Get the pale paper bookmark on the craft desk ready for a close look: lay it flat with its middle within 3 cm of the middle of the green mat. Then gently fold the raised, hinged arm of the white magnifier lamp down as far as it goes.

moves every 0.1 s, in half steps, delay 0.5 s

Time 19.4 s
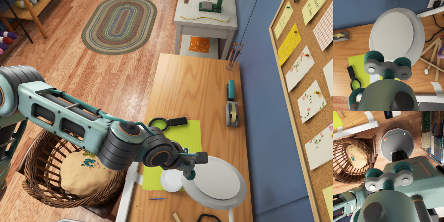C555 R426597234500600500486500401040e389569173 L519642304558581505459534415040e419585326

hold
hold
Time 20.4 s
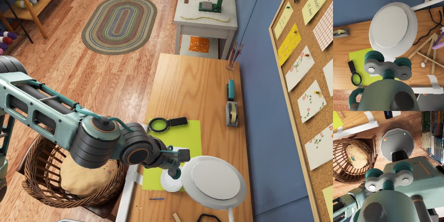C555 R426597234500600500486500401040e389569173 L510637303558581505459534415040e411581328

L500500500
hold
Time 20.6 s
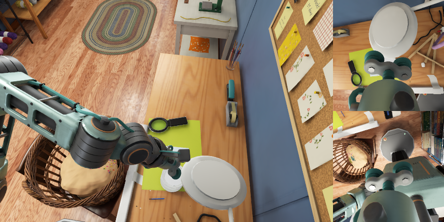C555 R426597234500600500486500401040e389569173 L510637303558581505459534415040e411581328

hold
hold
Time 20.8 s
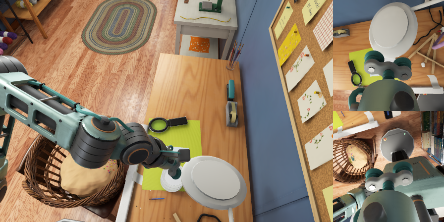C555 R426597234500600500486500401040e389569173 L510637303558581505459534415040e411581328

done
